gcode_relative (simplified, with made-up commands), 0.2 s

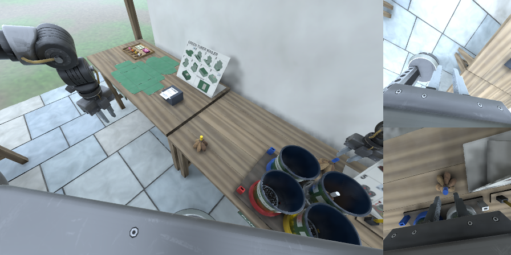R 505 -654 152, 0 0 -100, -62 -78 0, 32. L 459 410 309, 0 0 -100, 94 -34 0, 26. Base. Camera 124 11 753, 60 9 -80, 14 -99 0

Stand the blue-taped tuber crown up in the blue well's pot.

G4 P0
